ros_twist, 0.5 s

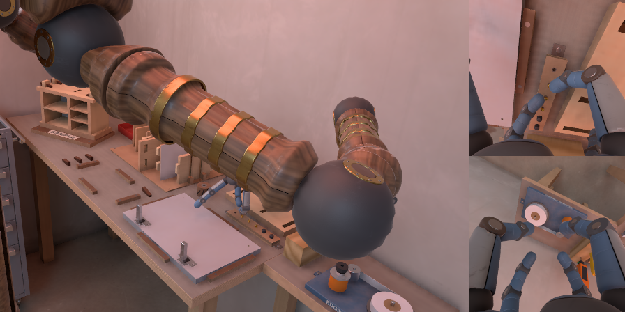R 621 -486 291, 28 -13 -95, 37 93 -1, 65, tips 0 -43 179, 43 0 179, 0 43 179, -43 0 179. L 729 9 49, 0 0 -100, 52 85 0, 19, tips 0 19 163, 146 0 157, 0 -19 163, -146 0 158. Base. Camera -194 -890 822, 63 66 -41, 75 -66 10

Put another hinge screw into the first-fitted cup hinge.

right_twist: {linear: {x: -0.001, y: 0.001, z: 0.001}, angular: {x: 0.00, y: 0.00, z: 0.00}}
right_gripper: {position: 0.066}
right_thumb: {thumb_x: 0.000, thumb_y: 0.000, thumb_z: 0.000}
right_index: {index_x: 0.000, index_y: 0.000, index_z: 0.000}
right_middle: {middle_x: 0.000, middle_y: 0.000, middle_z: 0.000}
right_ring: {ring_x: 0.000, ring_y: 0.000, ring_z: 0.000}
left_twist: {linear: {x: 0.011, y: -0.011, z: -0.019}, angular: {x: 0.00, y: 0.01, z: 0.05}}
left_gripper: {position: 0.019}
left_thumb: {thumb_x: 0.000, thumb_y: 0.000, thumb_z: 0.000}
left_index: {index_x: 0.000, index_y: 0.000, index_z: 0.000}
left_middle: {middle_x: 0.000, middle_y: 0.000, middle_z: 0.000}
left_ring: {ring_x: 0.000, ring_y: 0.000, ring_z: 0.000}
cmd_vel: {linear: {x: 0.000, y: 0.000}, angular: {z: 0.000}}
